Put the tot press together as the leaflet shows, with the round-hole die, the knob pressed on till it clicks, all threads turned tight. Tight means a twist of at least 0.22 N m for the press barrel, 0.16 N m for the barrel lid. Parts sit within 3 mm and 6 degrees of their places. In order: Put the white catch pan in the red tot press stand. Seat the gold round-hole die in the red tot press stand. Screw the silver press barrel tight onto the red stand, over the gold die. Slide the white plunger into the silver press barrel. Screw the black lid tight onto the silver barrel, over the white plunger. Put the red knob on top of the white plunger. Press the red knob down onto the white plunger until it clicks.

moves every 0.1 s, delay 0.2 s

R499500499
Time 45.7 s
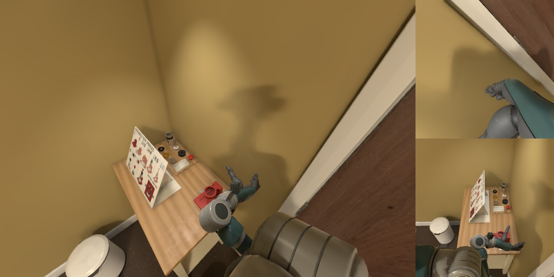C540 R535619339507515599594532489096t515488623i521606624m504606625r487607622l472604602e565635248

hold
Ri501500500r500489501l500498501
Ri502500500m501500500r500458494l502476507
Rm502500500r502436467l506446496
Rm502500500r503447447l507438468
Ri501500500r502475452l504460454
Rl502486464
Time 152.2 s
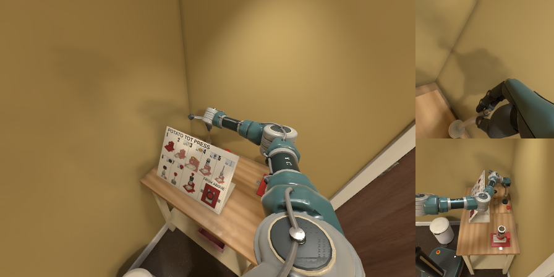C540 R506630432499597524514477596004t516536624i524555626m506555625r490542556l478542551e556577335

R537476466511511504500
R537477466510511503500
R537478466508512503500
R537479465506512503500
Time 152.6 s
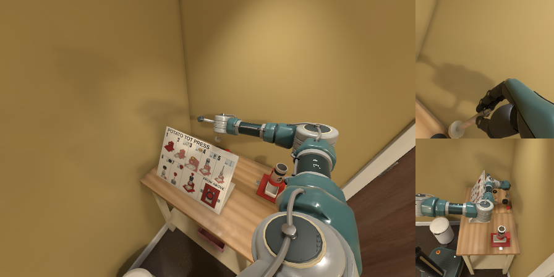C540 R521620419498591541531461587004t516536624i524555626m506555625r490543556l478542551e576570327

R537479465505512502500
R536480464503512502500
R536480464502512502500
R536481463500512502500e520478474
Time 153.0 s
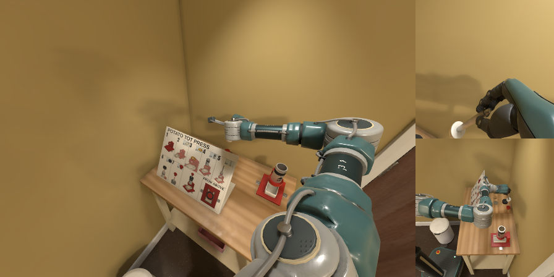C540 R539610404503587550548455575004t516536624i524555626m506555625r490543556l478542551e591557315

R536482463499513501500
R535483462498513501500
R535484462497513500500
R534485461496513499500
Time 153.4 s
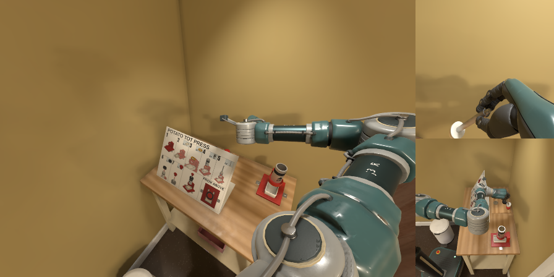C540 R554603388510587549562456566004t516536624i524555626m506555625r490543556l478542551e599548304

R533486461494514499500
R531488460492514498500
R530491460490514497500
R527493463489514497500
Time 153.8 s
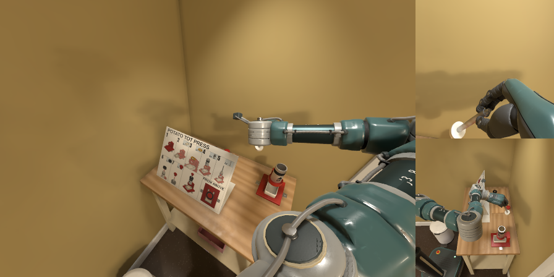C540 R566598374518589541572460557004t516536624i524555626m506555625r490543556l478542551e603541295

R524495467490513497500
R518499475491511497500
R512502482492509497500
R506503491
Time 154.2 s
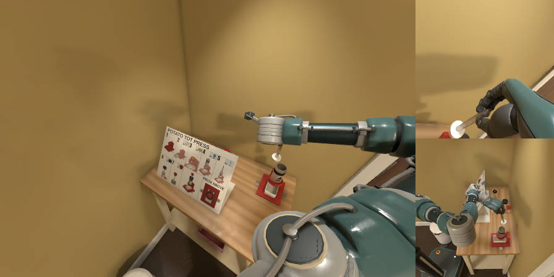C540 R577596358527593524580464548004t516536624i524555626m506555625r490543556l478542551e605536286

R501501497498502499500
R499500499499501500500
hold
R499499499
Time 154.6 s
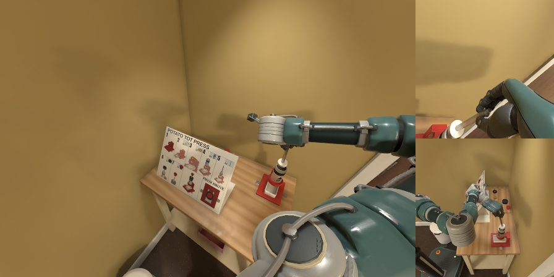C540 R580597355530594517582465545004t516536624i524555626m506556625r490543556l478542551e605535285

hold
hold
R499500500
R498501501
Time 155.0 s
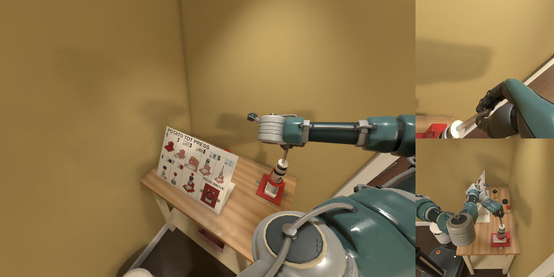C540 R580597355530594517582466545004t516536624i524555626m506556625r490543556l478542551e605535285

hold
hold
hold
R499501496501500497500
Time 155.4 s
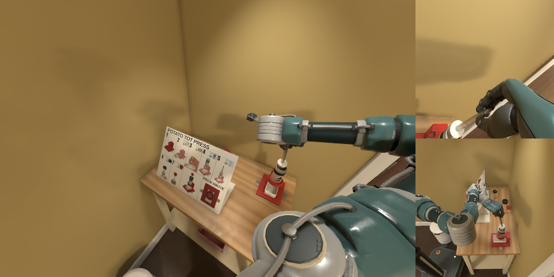C540 R580597355530594517582466545004t516536624i524555626m506556625r490543556l478542551e605536286

R499502494502500496500t501513496i498491497
R499504496501500497500
R499505498
R499505499
